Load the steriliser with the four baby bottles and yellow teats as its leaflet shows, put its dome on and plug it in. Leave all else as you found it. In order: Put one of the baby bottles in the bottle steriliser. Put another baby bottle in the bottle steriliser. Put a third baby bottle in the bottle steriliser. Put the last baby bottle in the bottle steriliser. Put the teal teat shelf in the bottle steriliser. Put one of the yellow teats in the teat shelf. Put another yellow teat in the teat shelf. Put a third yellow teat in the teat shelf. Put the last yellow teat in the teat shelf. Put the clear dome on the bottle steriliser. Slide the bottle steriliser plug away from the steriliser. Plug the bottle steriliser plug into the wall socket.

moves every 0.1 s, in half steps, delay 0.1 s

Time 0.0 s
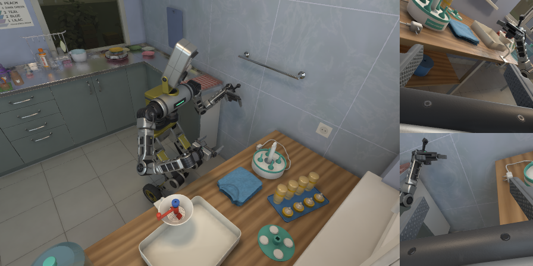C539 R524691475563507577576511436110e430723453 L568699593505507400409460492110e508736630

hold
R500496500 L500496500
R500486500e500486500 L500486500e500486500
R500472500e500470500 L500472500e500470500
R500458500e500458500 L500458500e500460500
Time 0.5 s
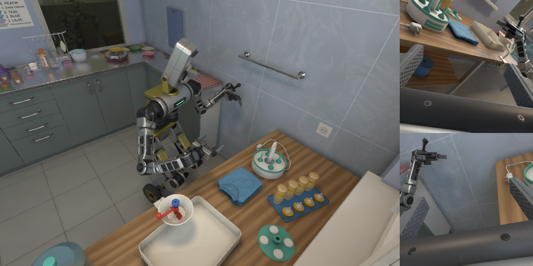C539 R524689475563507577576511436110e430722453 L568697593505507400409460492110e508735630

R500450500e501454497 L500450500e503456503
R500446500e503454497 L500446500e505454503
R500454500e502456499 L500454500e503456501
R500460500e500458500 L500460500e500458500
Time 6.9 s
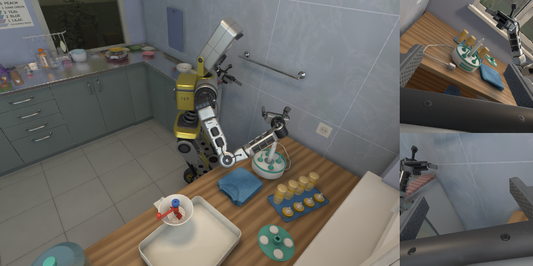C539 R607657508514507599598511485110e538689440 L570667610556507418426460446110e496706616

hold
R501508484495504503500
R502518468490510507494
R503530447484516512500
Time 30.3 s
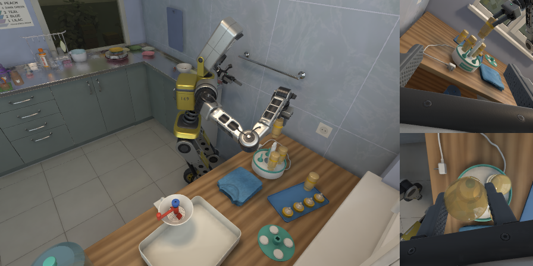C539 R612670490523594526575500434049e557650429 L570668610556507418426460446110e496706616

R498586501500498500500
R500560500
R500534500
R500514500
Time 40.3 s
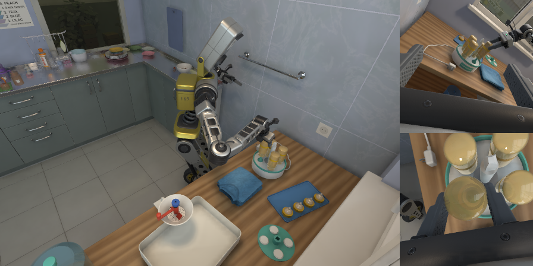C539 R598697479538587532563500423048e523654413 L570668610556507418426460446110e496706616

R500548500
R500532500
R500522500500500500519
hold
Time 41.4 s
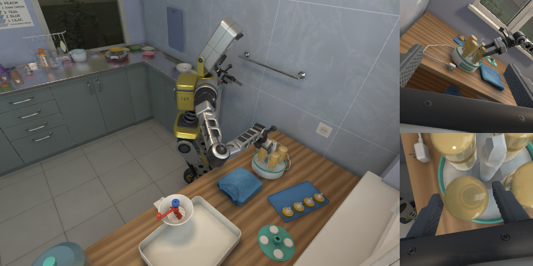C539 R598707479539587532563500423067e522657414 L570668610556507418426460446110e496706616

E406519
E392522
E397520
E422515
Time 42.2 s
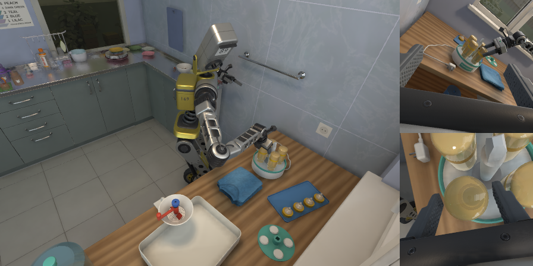C539 R598707479539587532563500423067e522657414 L570668610556507418426460446110e496706616

hold
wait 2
R500480500
R500458500
R500434491500504500500
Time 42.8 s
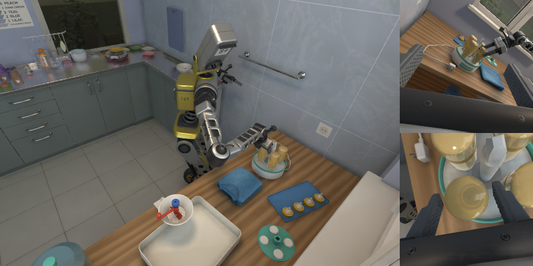C539 R598704479539587532563500423067e522656413 L570668610556507418426460446110e496706616

R500426475502510501497
R499454440501520503500
R499494410501530503500
R498516396501534503500
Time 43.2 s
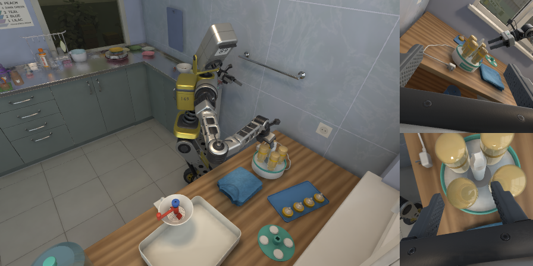C539 R598693472540587529557501418064e519650411 L570668610556507418426460446110e496706616

R497522393499536502500
R497524393499536502500
R497522393499536502496
R497522393501536503500
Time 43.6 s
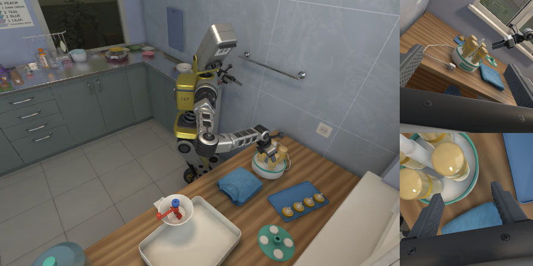C539 R597697447546587516531502405064e506636410 L570668610556507418426460446110e496706616

R497522393500538504500
R497522393498536503500
R496522395499536502497
R496522395499536502500
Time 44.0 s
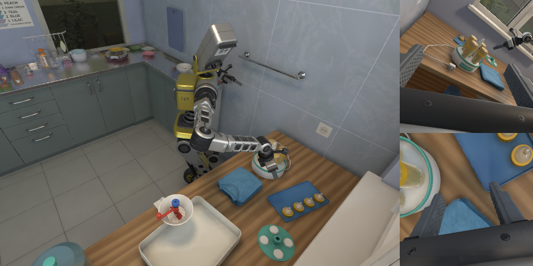C539 R596702424546589504504502400057e503631410 L570668610556507418426460446110e496706616

R495522394501536503500
R495524394501536503500
R496522395499536502496
R496522395498536503500
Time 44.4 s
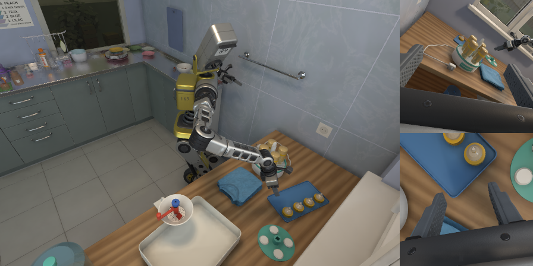C539 R595707401544589492477503403053e504633410 L570668610556507418426460446110e496706616

R495522394498536503500
R495522394499538502500
R494522396499536502497
R495520401498534503500
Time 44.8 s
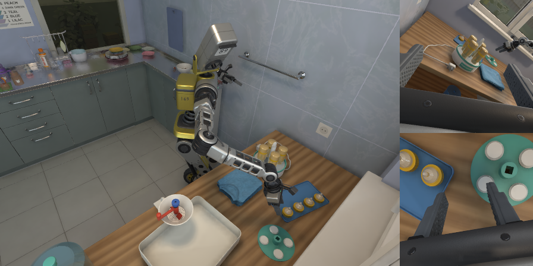C539 R594711381539590482455502411053e507638410 L570668610556507418426460446110e496706616

R496516413498530503500
R498512437499522502500
R498506462498514499500
R498502483
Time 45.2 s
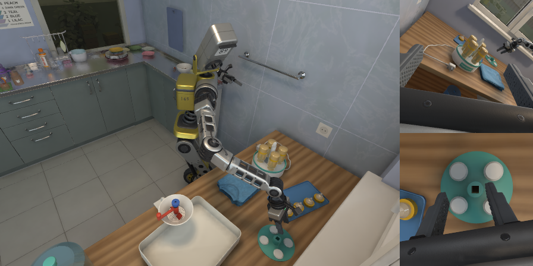C539 R593715363533591474436501423050e514648411 L570668610556507418426460446110e496706616

R501500494
R502500501500500500500
hold
R500500500
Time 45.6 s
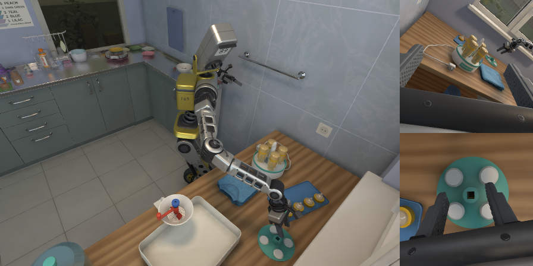C539 R593715361532591473435501424050e514648411 L570668610556507418426460446110e496706616

hold
R499510502
R498526503499500502500e503502502
R497546505
R498558503
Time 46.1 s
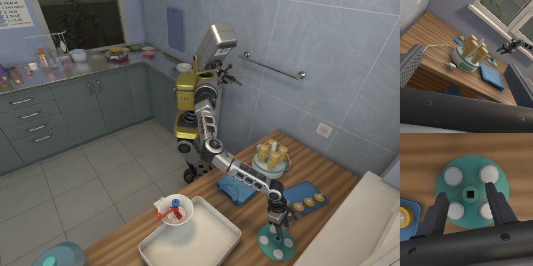C539 R593719362532591472435500424050e516649411 L570667610556507418426460446110e496706616

R496566503
R499566502
R500560500
R500550500
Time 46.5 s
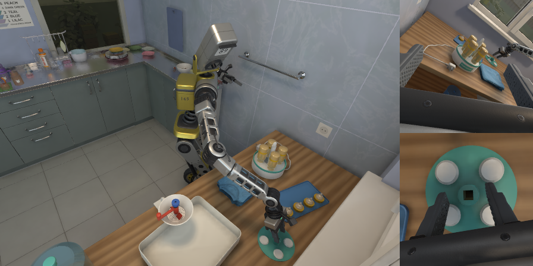C539 R593733362532591473435500424050e519656413 L570668610556507418426460446110e496706615

R500536500
R500522500
R501512498
hold
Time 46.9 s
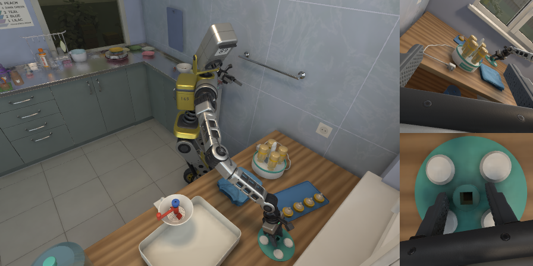C539 R593740362532591473435500424050e521660414 L570668610556507418426460446110e496706615

hold
hold
R500500500500500500460
R500500500500500500460
R500500500500500500460
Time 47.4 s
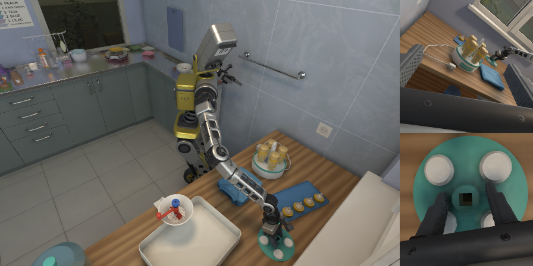C539 R593740362532591472435500424033e521660414 L570668610556507418426460446110e496706615

R500500500500500500490
R500500500500500500490
R500500500500500500490
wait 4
R499478511
R499456527500502500500
R498440549500504500500
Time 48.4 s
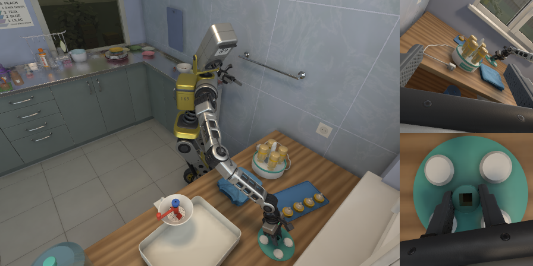C539 R593737363532591472434500425033e518656413 L570668610556507418426460446110e496706615

R499436572500506500500
R496438585500506500500
R498442590502506501500
R500444591502508501500
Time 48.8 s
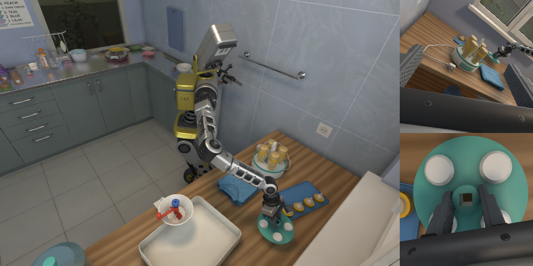C539 R592724379531590470431499427033e510644410 L570668610556507418426460446110e496706615

R500444591500508500500
R500446591500506500500
R500446591503506499500
R500444591503508499500
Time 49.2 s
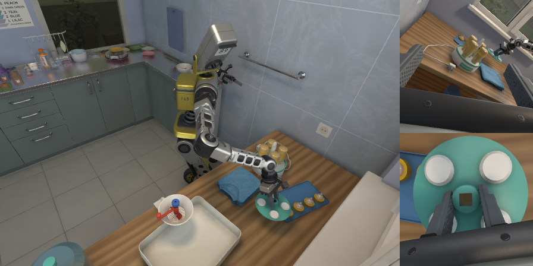C539 R592712398529591469428499431033e508639410 L570668610556507418426460446110e496706615

R499446593500508500500
R500446591500506500500
R500446591500506500500
R500446591502508501500
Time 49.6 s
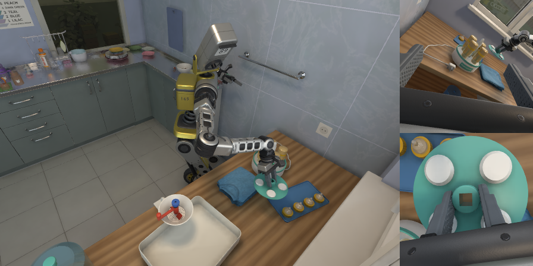C539 R591701418528590468424500435033e510641410 L570668610556507418426460446110e496706615

R500446591502508501500
R500446591500508500500e562542512
R500446591500506500500e574544518
R500450587500506500500e582540525
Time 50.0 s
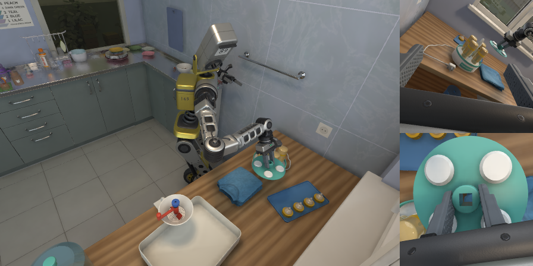C539 R591689437526590466420500439033e523650412 L570667610556507418426460446110e496706615

R499458575501506503500e578528525
R500470553e561508522
R501482530500502500500e534496512
R499492513
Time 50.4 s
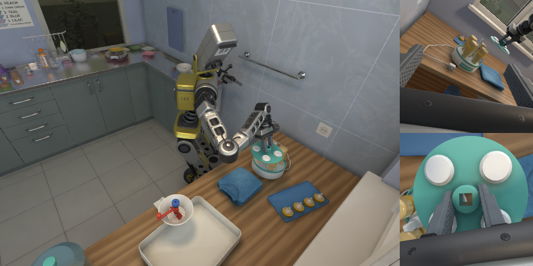C539 R591681451524591465419499442033e535653416 L570667610556507418426460446110e496706615

R500498504
hold
hold
B500500501
B500500510
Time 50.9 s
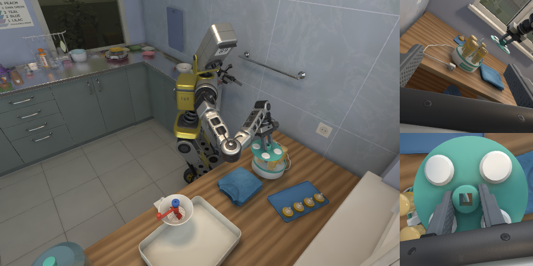C539 R591681452524591465418500442033e536653417 L570668610556507418426460446110e496706615

B501500527
L499500502 B502500545
R502498504 B503500557
B503500559
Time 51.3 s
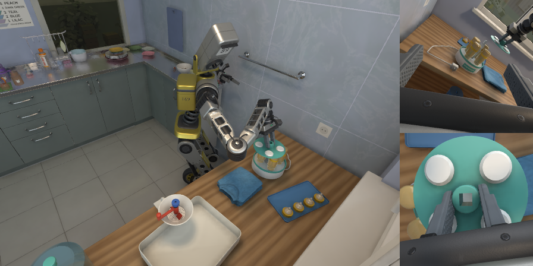C539 R597681459527591467423500437033e545653419 L565667615562507422430460441110e491706615

B503500553
B502500539
R500500497 B501500520
hold
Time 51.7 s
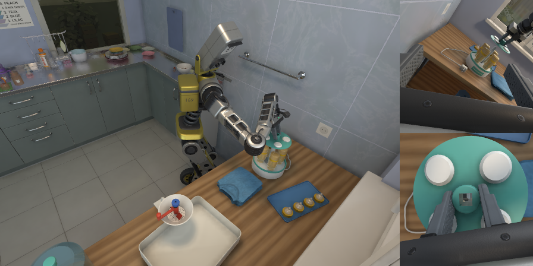C539 R610681475531591472433500425033e565653428 L554668624574507433440460431110e480706613

R498500496 L501500499
R499500499
hold
hold
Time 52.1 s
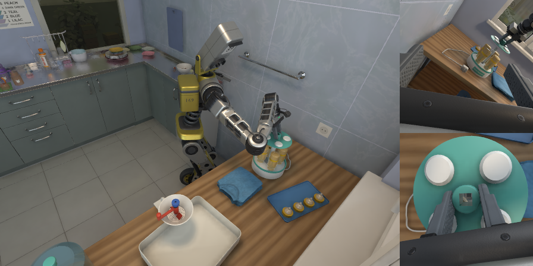C539 R611681476532591472434500425033e565653428 L554668624574507433441460430110e480706612

hold
R499516499e494494495
R499532499e490492491
R500544497e487498491
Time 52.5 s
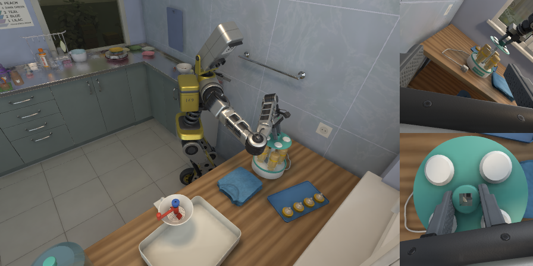C539 R611684475532591472434500425033e564652427 L554668624574507433441460430110e480706613

R500548500
R500542500
R497532500
R499520499
